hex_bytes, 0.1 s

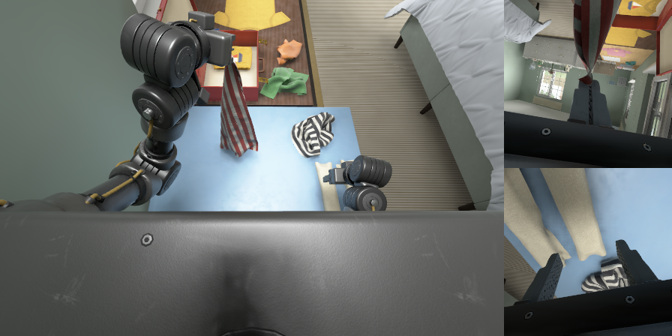R 301 687 261, 0 96 26, -100 0 0, 69. L -62 293 434, 31 47 83, -94 0 35, 2. Base. Head 0 66. Camera 1618, 0 91 41, 100 0 0

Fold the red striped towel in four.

8008008008008008005E4800800800800800800FFF800800800800800
